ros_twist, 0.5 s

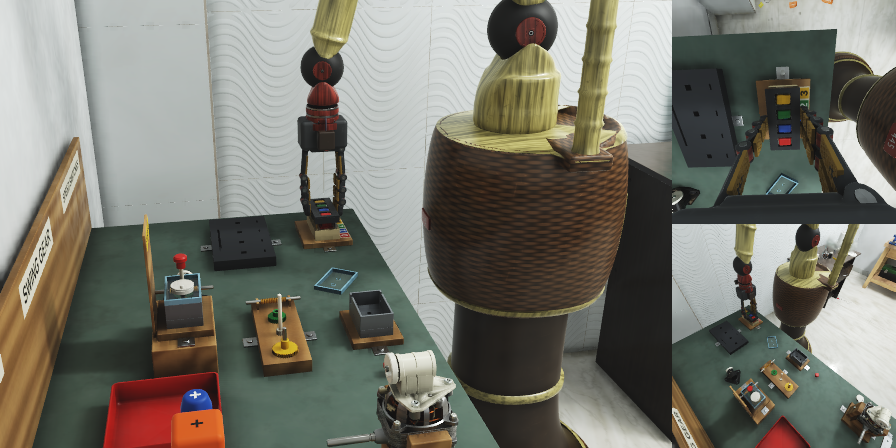R 408 -38 70, 1 0 -100, -100 -7 -1, 49. Camera 558 1353 605, -12 -92 -38, -99 13 0

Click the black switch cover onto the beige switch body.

twist: {linear: {x: 0.001, y: 0.000, z: -0.019}, angular: {x: 0.00, y: 0.00, z: 0.00}}
gripper: {position: 0.040}
